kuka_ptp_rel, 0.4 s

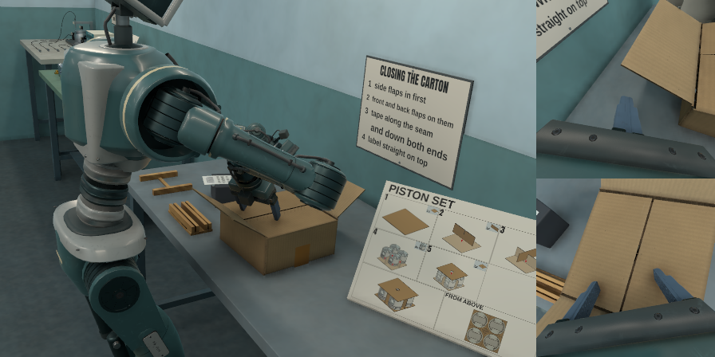R joints 64 31 -99 123 -150 72 71, 374 -16 124, 43 27 -86, 51 -86 -1, 94. L joints 43 33 -51 69 -88 36 -82, 630 141 126, 53 -66 -54, -83 -29 -47, 0. Torso joints 451. Base. Camera -314 -1158 733, 49 79 -36, 86 -51 5

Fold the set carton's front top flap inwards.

R: GRIP(93.8)
L: PTP_REL {A1 0.70, A2 -2.44, A3 -0.98, A4 -1.52, A5 -1.47, A6 -1.09, A7 0.72}
L: GRIP(0.1)
